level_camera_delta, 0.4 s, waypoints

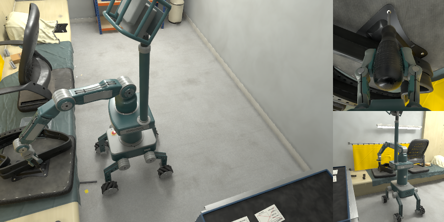R -715 1310 652, 0 100 1, -43 1 -90, 31. Base. Camera 1569, 7 75 65, 100 -9 0

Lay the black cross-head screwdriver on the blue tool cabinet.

R500498500500494500469 B500501500
